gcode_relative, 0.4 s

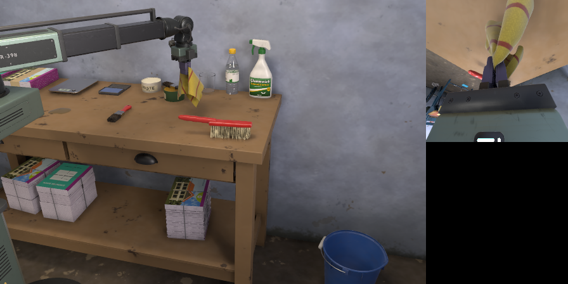R 653 -429 1072, 0 -1 -100, 87 -50 0, 3. Base. Camera -808 -958 1525, 86 24 -45, 27 -96 -2

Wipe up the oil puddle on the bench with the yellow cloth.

G91 G1 X-18.6 Y108.8 Z0.0 A0.0 B0.0 C0.0 S5.2
